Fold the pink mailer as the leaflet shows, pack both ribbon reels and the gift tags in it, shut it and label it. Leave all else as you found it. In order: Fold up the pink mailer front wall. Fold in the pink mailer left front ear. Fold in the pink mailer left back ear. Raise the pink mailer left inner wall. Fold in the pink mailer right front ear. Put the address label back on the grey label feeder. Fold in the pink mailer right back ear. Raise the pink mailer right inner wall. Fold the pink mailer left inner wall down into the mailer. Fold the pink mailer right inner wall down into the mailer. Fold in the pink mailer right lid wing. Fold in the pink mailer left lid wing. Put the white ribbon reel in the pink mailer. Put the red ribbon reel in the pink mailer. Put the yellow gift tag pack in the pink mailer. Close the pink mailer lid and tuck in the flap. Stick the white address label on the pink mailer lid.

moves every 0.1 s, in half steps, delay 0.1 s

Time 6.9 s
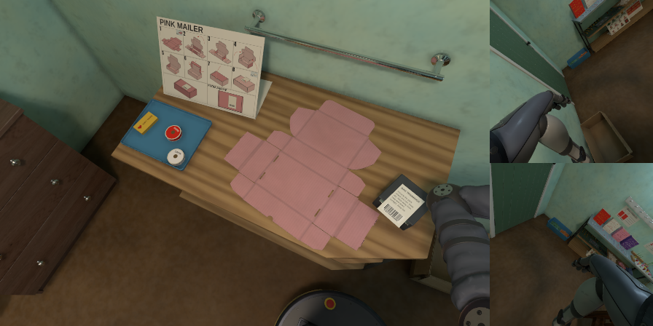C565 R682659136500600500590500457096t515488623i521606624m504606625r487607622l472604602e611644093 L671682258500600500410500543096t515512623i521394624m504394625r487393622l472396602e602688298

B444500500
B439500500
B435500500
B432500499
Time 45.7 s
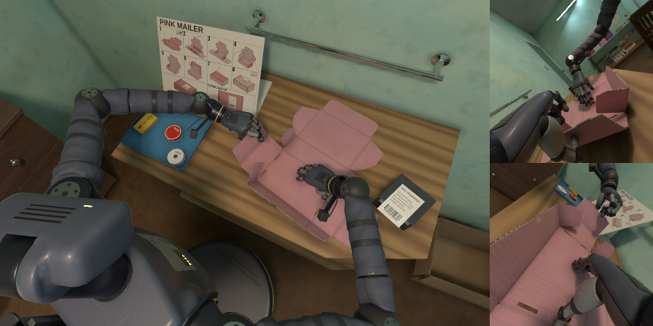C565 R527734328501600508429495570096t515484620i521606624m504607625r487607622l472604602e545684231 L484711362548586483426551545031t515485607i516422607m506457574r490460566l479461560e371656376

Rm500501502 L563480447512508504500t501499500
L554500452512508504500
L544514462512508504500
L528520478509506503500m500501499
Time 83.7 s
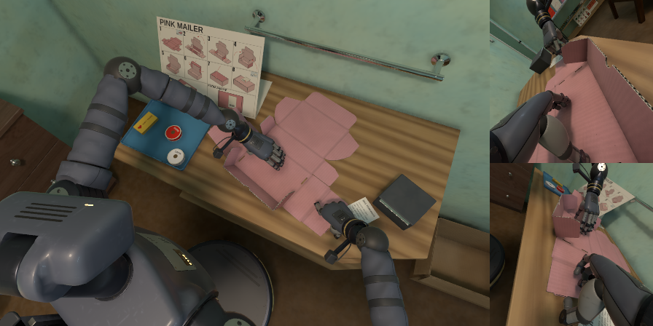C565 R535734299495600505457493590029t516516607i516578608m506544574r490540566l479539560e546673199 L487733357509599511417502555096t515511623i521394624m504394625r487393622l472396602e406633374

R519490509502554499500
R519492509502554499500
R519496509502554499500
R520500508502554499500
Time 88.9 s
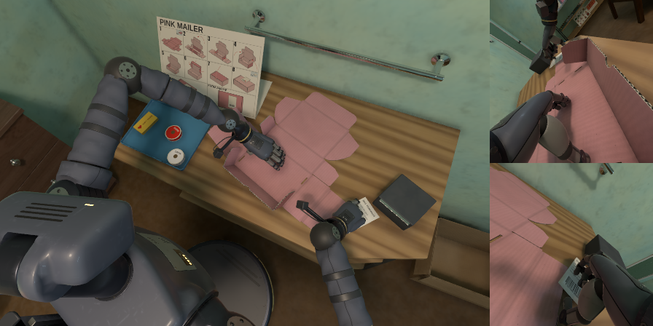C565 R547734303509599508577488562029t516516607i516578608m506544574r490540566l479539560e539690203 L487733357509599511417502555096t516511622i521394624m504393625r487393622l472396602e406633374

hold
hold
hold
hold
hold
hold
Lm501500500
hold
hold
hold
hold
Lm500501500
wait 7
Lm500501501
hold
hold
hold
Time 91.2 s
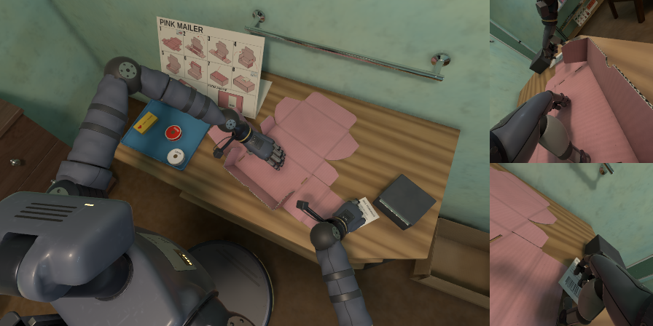C565 R547734303509599508577488563029t516516607i516578608m506544574r490540566l479539560e539690203 L487733357509599511417502555096t516511622i521394624m504393626r487393622l472396602e406633374

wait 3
R507508507500508500500 Lm499501500
R512516511498516501500
R511520509
R506520505500504500500
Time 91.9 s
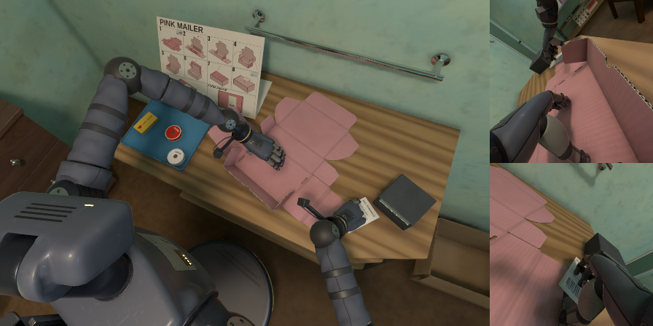C565 R549736304509599507581488557029t516516607i516578608m506544574r490540566l479539560e538693206 L487733357509599511417502555096t516511622i521394624m504394625r487393622l472396602e406633374

R507516503
R512518504 Lm501501500
R515518504 Lm501501500
R512512504500500497500
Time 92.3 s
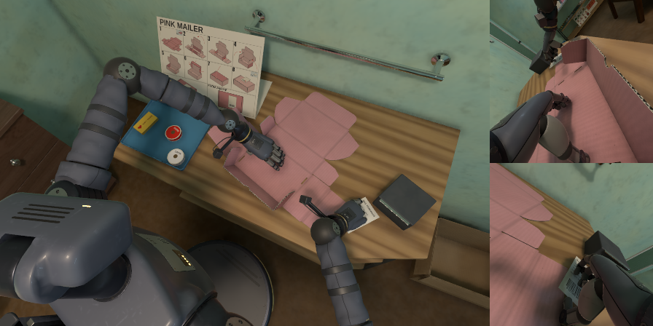C565 R550737305509599507582488557029t516516607i516578608m506544574r490540566l479539560e537693207 L487733357509599511417502555096t515510623i521394624m503394625r487393622l472396602e406633374

R509506503508500487500e497500492
R508500501516500477500e493504483
R504494499519500472500
R502490499520500469500
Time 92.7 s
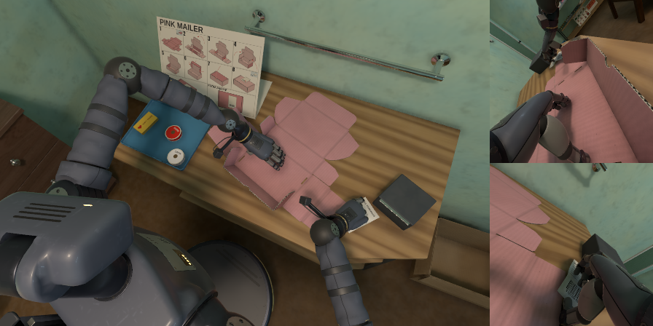C565 R552736306519597514580476555029t516516607i516578608m506544574r490540566l479539560e537694204 L487733357509599511417502555096t516511623i521394624m504394625r487393622l472396602e406633374

R500488500520500469500
R499486498521500471500
R499486498521500471500
R499486498519500472500
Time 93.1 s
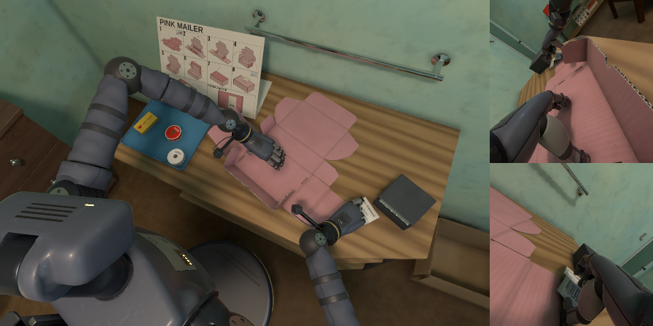C565 R553733306539588527572452550030t516516607i516578608m506544574r490540566l479539560e533697201 L487733357509599511417502555096t516511623i521394624m504394625r487393622l472396602e406633374

R497490500512500482500
Lm500500501
hold
hold
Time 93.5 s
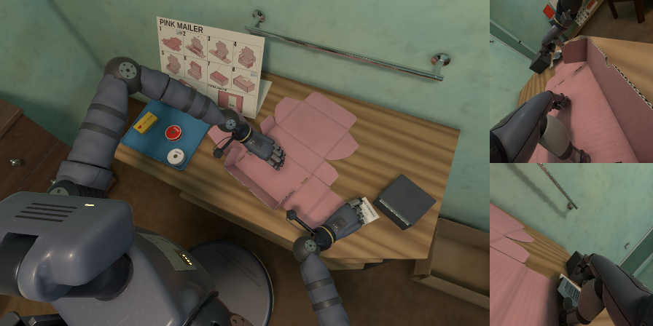C565 R553731306548581533567442546030t516516607i516578608m506544574r490540566l479539560e531698200 L487733357509599511417502555096t516511623i521394624m504394625r487393622l472396602e406633374

Lm500499500
Rt500500499
hold
Lm499499500
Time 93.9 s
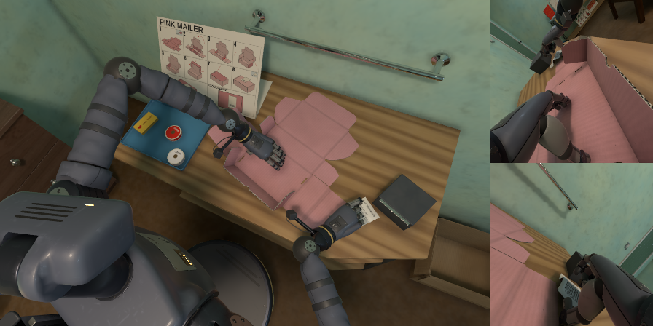C565 R553731306548581533567442546029t516516607i516578608m506544574r490540566l479539560e531698200 L487733357510599511417502555096t516511623i521394624m504394626r487393622l472396602e406633374

hold
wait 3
Rt500499500
Lm500499499
hold
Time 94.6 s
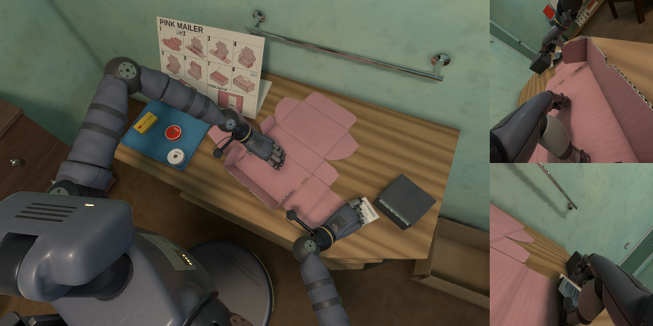C565 R553731306548581533567442546029t516516607i516578608m506544574r490540566l479539560e531698199 L487733357509599511417502555096t516511623i521394624m504394626r487393622l472396602e406633374

hold
hold
Lm500500501
hold
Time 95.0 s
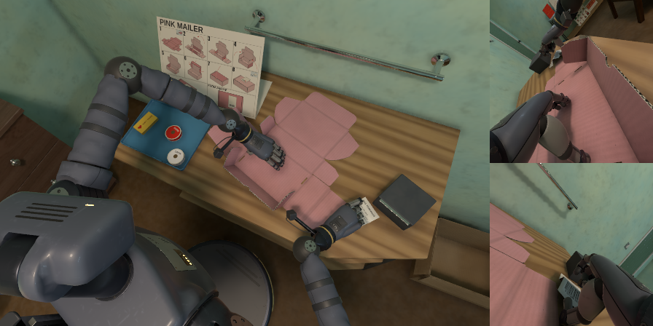C565 R553731306548581533567442546030t516516607i516578608m506544574r490540566l479539560e531698200 L487733357509599511417501555096t516511623i521394624m504393625r487393622l472396602e407632374

Lm500501501
hold
hold
hold
hold
hold
hold
hold
Lm500501500
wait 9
Lm501502500
hold
hold
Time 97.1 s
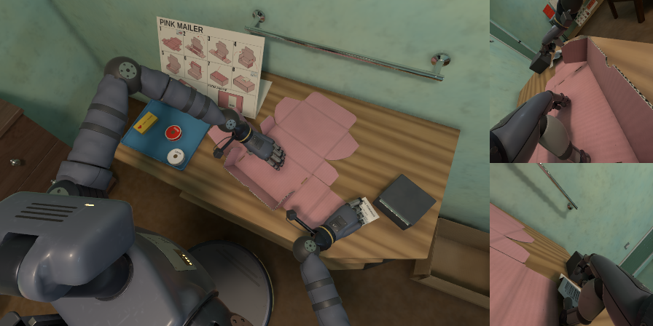C565 R553731306548581533567442546030t516516607i516578608m506544574r490540566l479539560e531698200 L487733357509599511417501555096t516511623i521394624m504394625r487393622l472396602e406632374

hold
hold
hold
Lm500501501
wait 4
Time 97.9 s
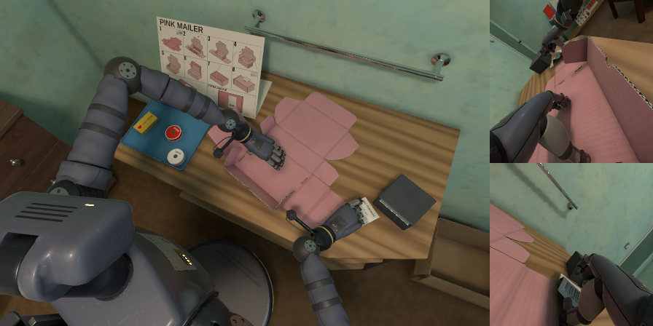C565 R553731306548581533567442546030t516516607i516578608m506544574r490540566l479539560e531698200 L487733357509599511417502555096t516511623i521394624m504394625r487393622l472396602e406633374

Lm499501500
Rt501500500
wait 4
Lm500501500
Lm500500501
Rt500501500 Lm500500501
Lm500500501
Lm500500499
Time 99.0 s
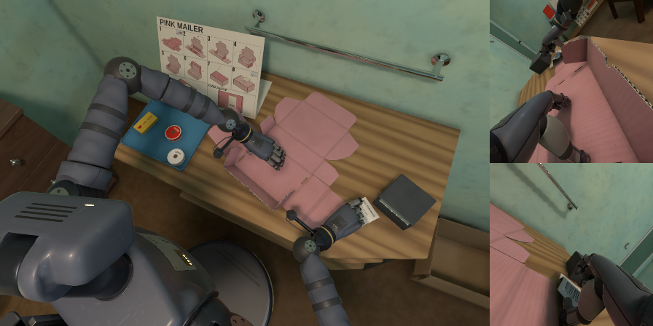C565 R553731306548581533567442546029t516516607i516578608m506544574r490540566l479539560e531698199 L487733357510599511417502555096t516511623i521394624m504394626r487393622l472396602e406633374

hold
hold
hold
Rt500499500 Lm500499501
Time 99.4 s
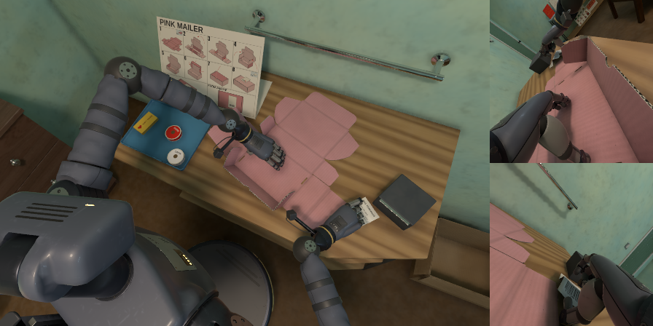C565 R553731306548581533567442546029t516517607i516578608m506544574r490540566l479539560e531698200 L487733357509599511417501555096t516511623i521394624m504394625r487393622l472396602e406632374

Rt500499499
hold
hold
hold
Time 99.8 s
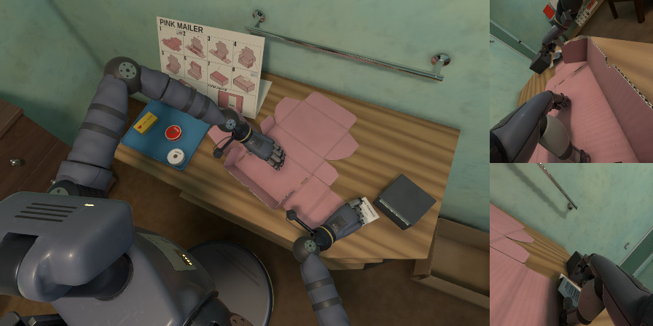C565 R553731306548581533567442546029t516516607i516578608m506544574r490540566l479539560e531698200 L487733357509599511417502555096t516511623i521394624m504394626r487393622l472396602e406633374

hold
hold
hold
Rt500499500
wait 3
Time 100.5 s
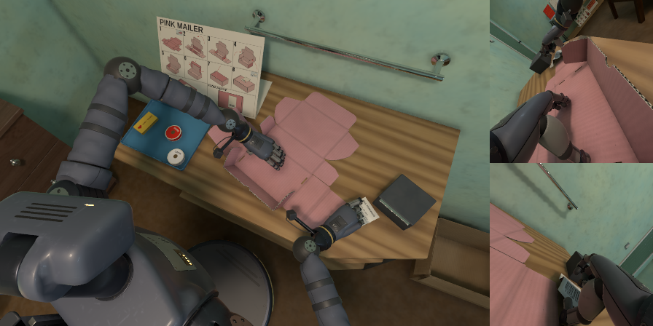C565 R553731306548581533567442546030t516516607i516578608m506544574r490540566l479539560e531698200 L487733357509599511417502555096t516511623i521394624m504394626r487393622l472396602e406633374

Lm500499499
hold
hold
hold
Lm500500501
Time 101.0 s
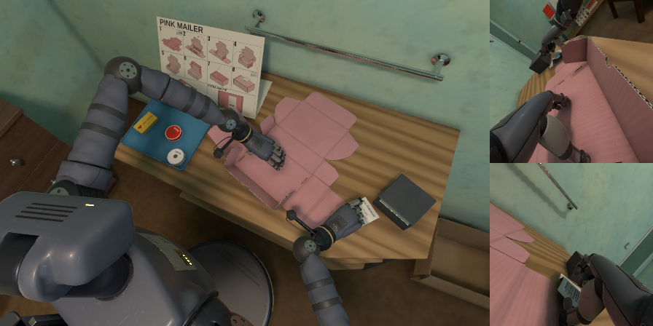C565 R553731306548581533567442546030t516516607i516578608m506544574r490540566l479539560e531698200 L487733357509599511417501555096t516511623i521394624m504393625r487393622l472396602e407632374

hold
Lm500501501
hold
hold
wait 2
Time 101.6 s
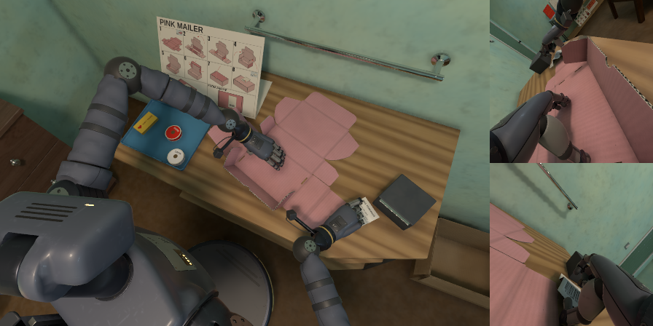C565 R553731306548581533567442546030t516516607i516578608m506544574r490540566l479539560e531698200 L487733357509599511417502555096t516511623i521394624m504393625r487393622l472396602e406633374

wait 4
Lm499501500
hold
Rt501500500
Lm500501500
hold
hold
hold
R500496500506500491500e499500498
R499490498513502484500
R499488498515502480500
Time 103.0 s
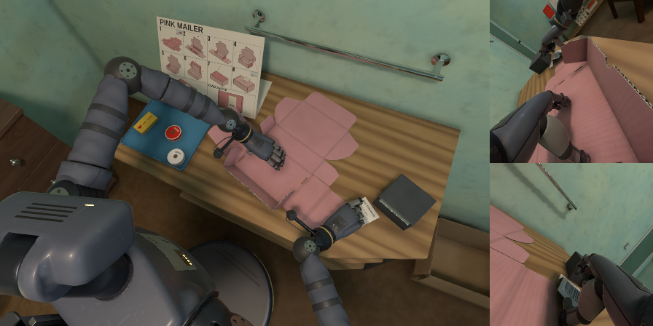C565 R553730306551578535564438544030t516516607i516578608m506544574r490540566l479539560e531698199 L487733357509599511417501555096t516511623i521394624m504393625r487393622l472396602e406632374

R499488498512502479500t500500499
R499488498512504479500
R500486500515504480500
R497488500515502480500t499500500
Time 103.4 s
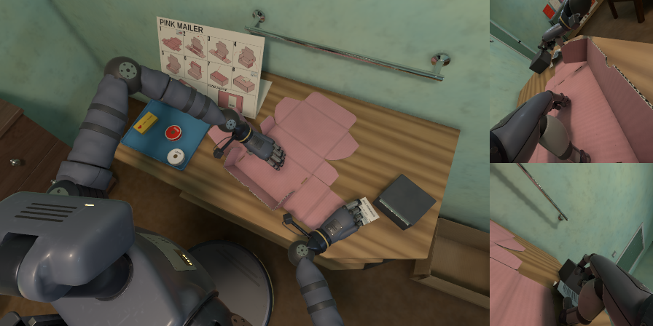C565 R553727305562567541556426537029t517516607i516578608m506544574r490540566l479539560e529700199 L487733357509599511417501555096t516511623i521394624m504393625r487393622l472396602e406632374

R497490500512502479500
R497488500512504479500
R499490498512504479500t500499500
R500494500
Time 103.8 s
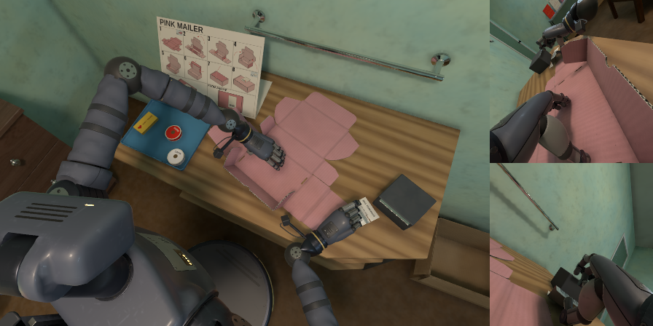C565 R553723305573551546543414527029t516517607i516578608m506544574r490540566l479539560e525704199 L487733357509599511417501555096t516511623i521394624m504393625r487393622l472396602e406632374

R500498500502500496500
Re507494503
Lm501501501
hold
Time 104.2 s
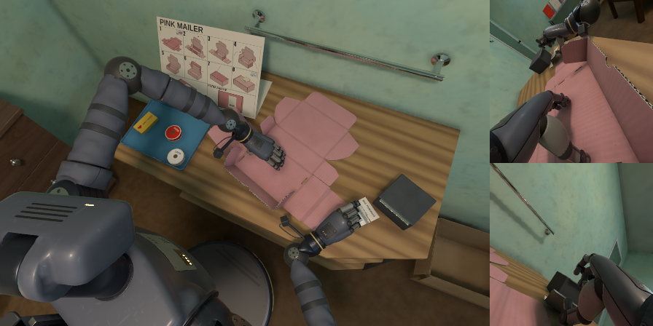C565 R553722305575547547540412525030t516516607i516578608m506544574r490540566l479539560e526703200 L487733357509599511417501555096t516511623i521394624m504393625r487393622l472396602e406632374

R501502502
hold
hold
hold
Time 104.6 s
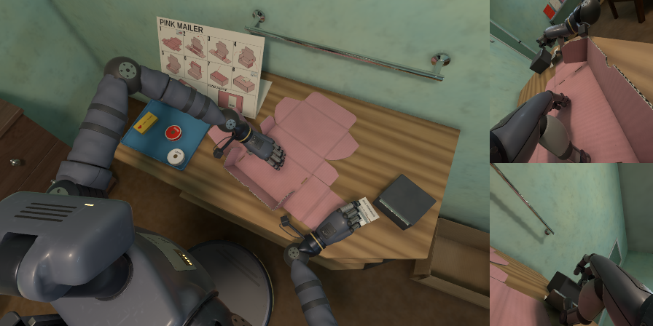C565 R553723305575547547540412525030t516516607i516578608m506544574r490540566l479539560e526703200 L487733357509599511417502555096t516511623i521394624m504394626r487393622l472396602e406633374

Rt501500500 Lm500501500
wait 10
Lm500502500
hold
hold
Lm500501500
hold
hold
hold
hold
hold
hold
hold
hold
Rt500501499
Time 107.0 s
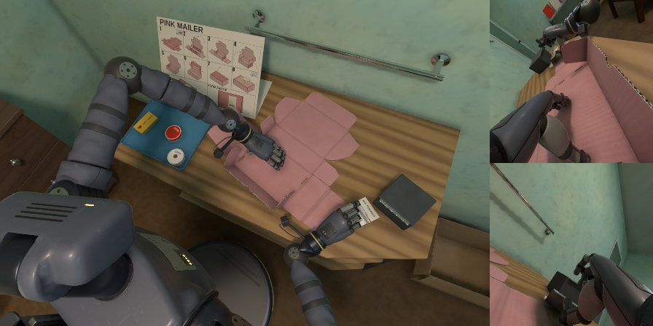C565 R553723305575547547540412525030t516516607i516578608m506544574r490540566l479539560e526703200 L487733357509599511417501555096t516511623i521394624m504394625r487393622l472396602e406632374

hold
hold
Lm500501501
Rt501499500
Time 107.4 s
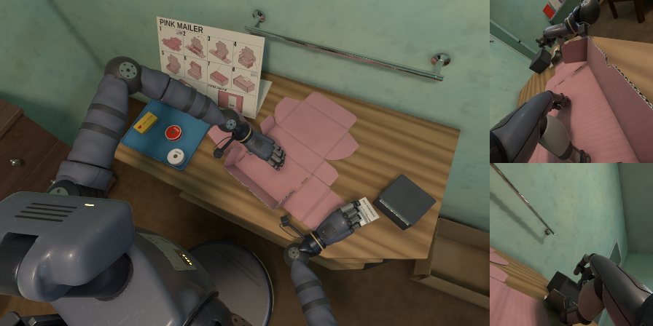C565 R553723305575547547540412525028t516517606i516578608m506544574r490540566l479539560e526703200 L487733357509599511417501555096t516511623i521394624m504394625r487393622l472396602e406632374

hold
Rt501498500
Rt500499500
hold
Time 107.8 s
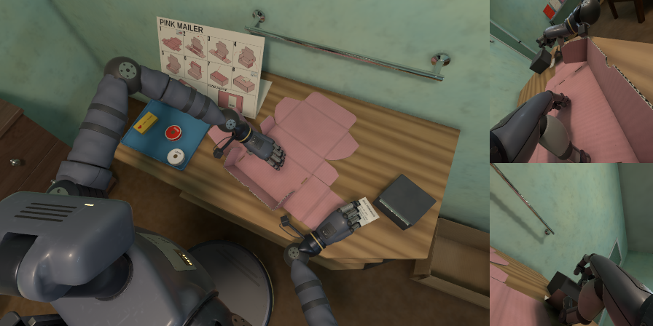C565 R553723305575547547540412525029t517516607i516578608m506544574r490540566l479539560e526703200 L487733357509599511417502555096t516511623i521394624m504394626r487393622l472396602e406633374

hold
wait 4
Lm500500499
Lm500500499
hold
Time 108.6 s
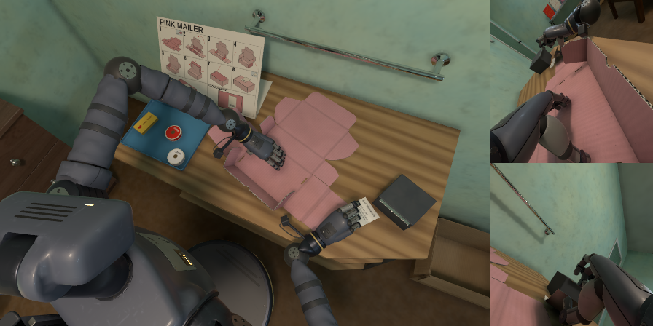C565 R553723305575547547540412525029t516516607i516578608m506544574r490540566l479539560e526703200 L487733357509599511417502555096t516511623i521394624m504394625r487393622l472396602e406632374

Lm500500501
hold
hold
Lm500499500
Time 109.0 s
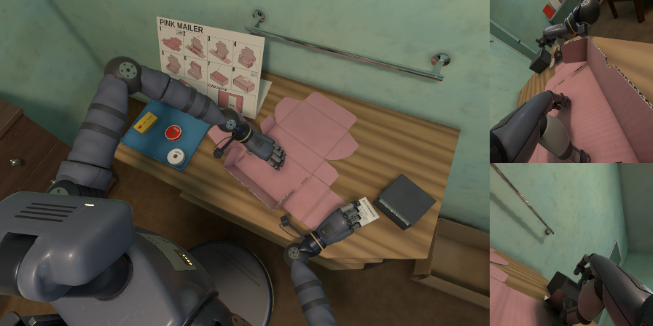C565 R553723305575547547540412525029t516516607i516578608m506544574r490540566l479539560e526703200 L487733357509599511417502555096t516511623i521394624m504394625r487393622l472396602e406633374

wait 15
Lm500499500
hold
hold
hold
hold
hold
Lt502497501
hold
hold
hold
hold
hold
hold
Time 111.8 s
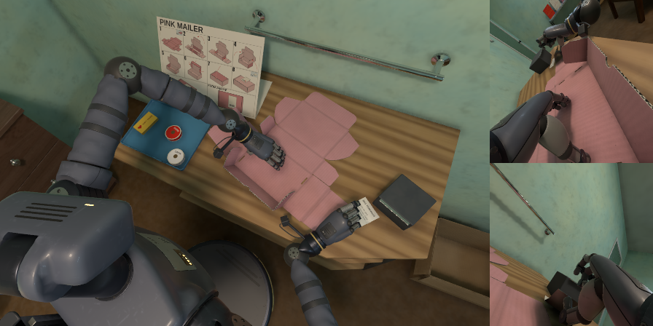C565 R553723305575547547540412525029t516516607i516578608m506544574r490540566l479539560e526703200 L487733357509599511417502555096t516511623i521394624m504394625r487393622l472396602e406632374

hold
hold
hold
Lt502497500
hold
Lm500499500
hold
hold
hold
Lt502497501
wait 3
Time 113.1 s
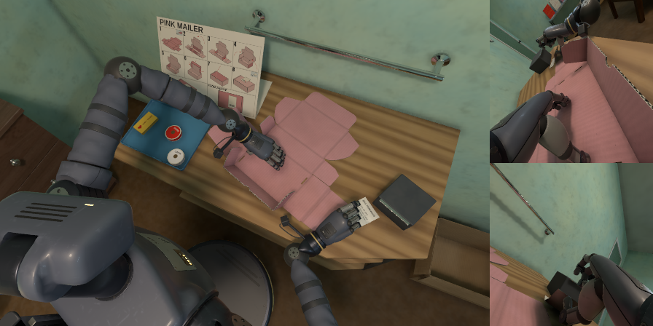C565 R553723305575547547540412525029t516516607i516578608m506544574r490540566l479539560e526703200 L487733357509599511417502555096t516511622i521394624m504393625r487393622l472396602e406632374

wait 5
Lm499500500
hold
hold
Lm500501500
hold
hold
hold
Lm501501501
hold
hold
hold
hold
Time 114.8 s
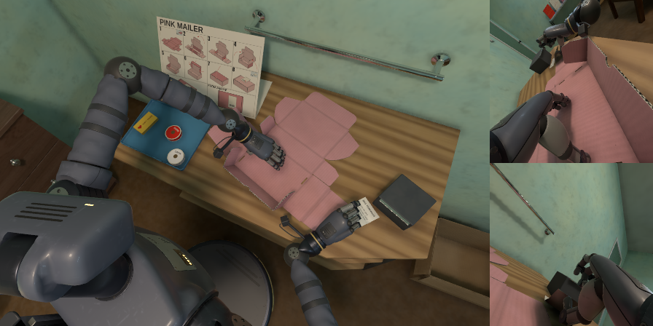C565 R553723305575547547540412525029t516516607i516578608m506544574r490540566l479539560e526703200 L487733357509599511417502555096t516511622i521394624m504393625r487393622l472396602e406633374

hold
hold
Lm501501500
hold
hold
Lm500502500
Lt501497501
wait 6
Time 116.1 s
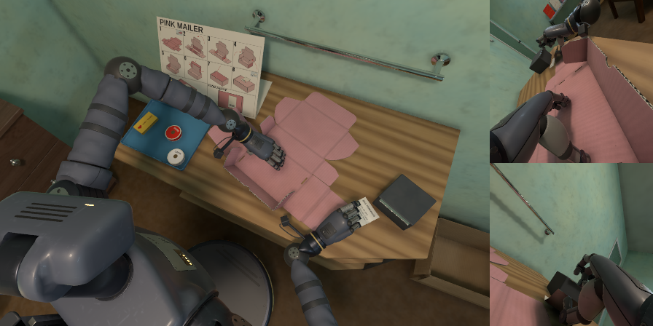C565 R553723305575547547540412525029t516516607i516578608m506544574r490540566l479539560e526703200 L487733357509599511416501555096t516511623i521394624m504394625r487393622l472396602e406632374

hold
Lm501501500
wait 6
Lm500501501
hold
hold
hold
hold
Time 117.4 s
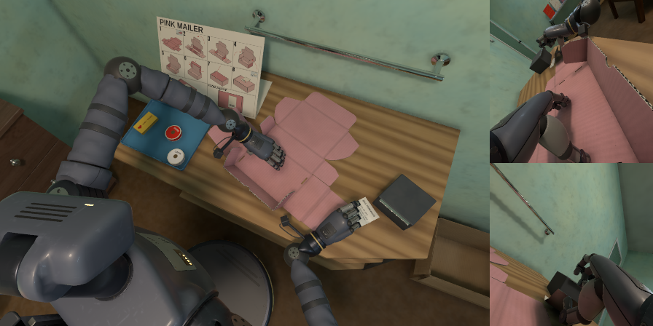C565 R553723305575547547540412525029t516516607i516578608m506544574r490540566l479539560e526703200 L487733357509599511417502555096t516511623i521394624m504394626r487393622l472396602e406633374

hold
Lm500500501
Lm499500500
hold
hold
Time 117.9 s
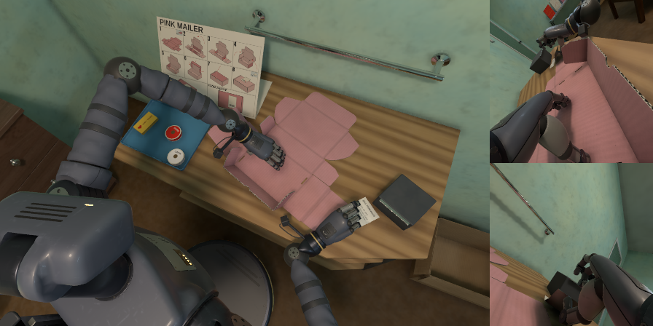C565 R553723305575547547540412525029t516516607i516578608m506544574r490540566l479539560e526703200 L487733357509599511417502555096t516511623i521394624m504394626r487393622l472396602e406633374

hold
Lm501500500
hold
hold
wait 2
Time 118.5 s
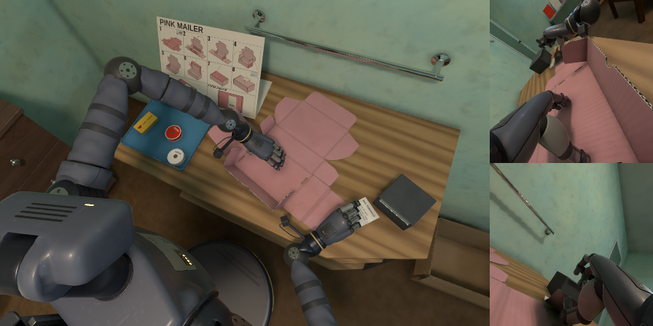C565 R553723305575547547540412525029t516516607i516578608m506544574r490540566l479539560e526703200 L487733357509599511417502555096t516511623i521394624m504394625r487393622l472396602e406632374

hold
hold
hold
Lm500499500
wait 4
R507502503498502504500
R511504505494504509500
R512504506494504512500
R512504506494502512500
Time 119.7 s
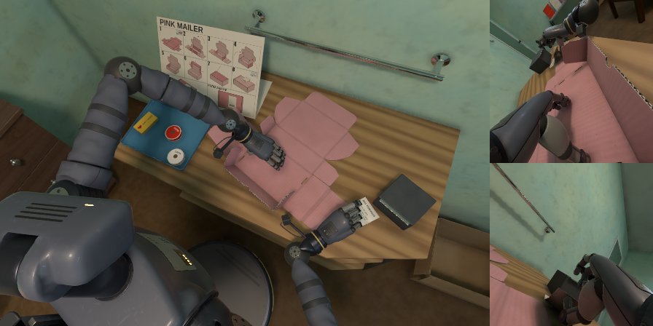C565 R554723306574551544544414527029t516516607i516578608m506544574r490540566l479539560e526703201 L487733357509599511417502555096t516511623i521394624m504394625r487393622l472396602e406632374

R512506506492500510500
R511506505494500509500
R507504503497500507500
hold
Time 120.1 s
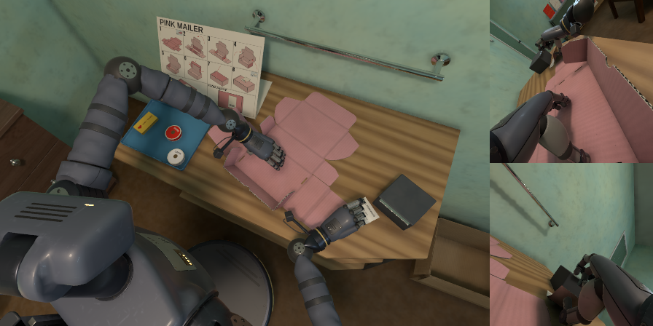C565 R556724307570558541550419530029t516516607i516578608m506544574r490540566l479539560e527703201 L487733357509599511417502555096t516511623i521394624m504394625r487393622l472396602e406632374

hold
hold
hold
hold
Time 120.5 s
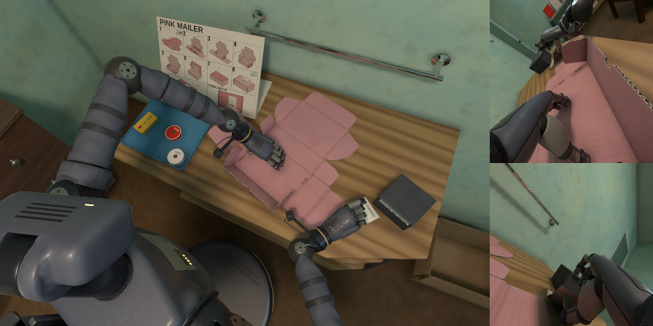C565 R557725307569559541551419530029t516516607i516578608m506544574r490540566l479539560e527703201 L487733357509599511417502555096t516511623i521394624m504394625r487393622l472396602e406632374

Lm499499500
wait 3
Lt502497500
hold
Lm501500500
hold
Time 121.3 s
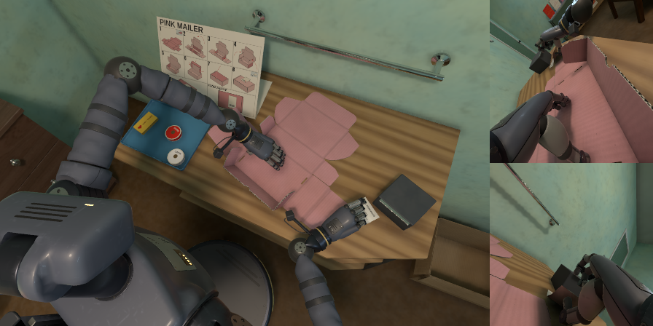C565 R556724307569559541551419530029t516516607i516578608m506544574r490540566l479539560e527703201 L487733357509599511417501555096t516510622i521394624m503393625r487393622l472396602e406632374

hold
Lt502497501m500501501
hold
Lm500502500
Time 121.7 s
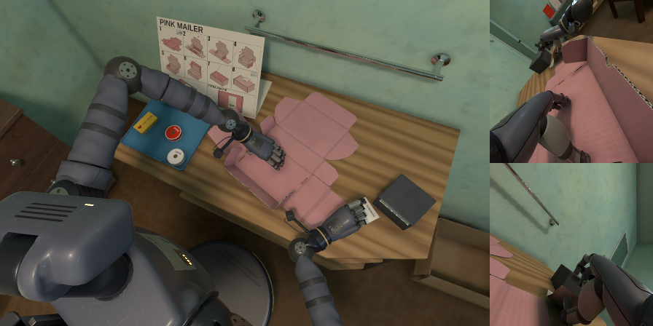C565 R557725307569559541551419530029t516516607i516578608m506544574r490540566l479539560e527703201 L487733357509599511417502555096t516511622i521394624m504393625r487393622l472396602e406632374

hold
hold
Lm501501500
hold
